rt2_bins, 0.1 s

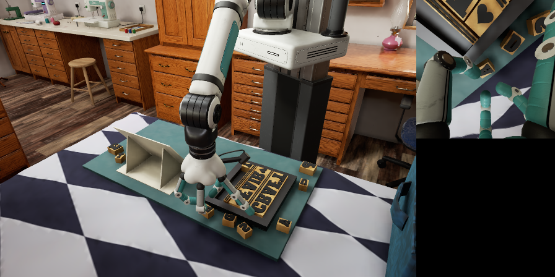R 595 393 58, 0 0 -100, 96 27 0, 33, tips 0 -24 133, 112 -37 130, 15 20 133, -14 20 133, -110 -35 132. Base. Camera 847 866 567, -42 -74 -52, -86 51 -4

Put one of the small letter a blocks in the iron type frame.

0 128 128 121 128 128 128 202 128 128 128 128 128 128 128 128 128 128 128 128 128 128 128 128 128 128
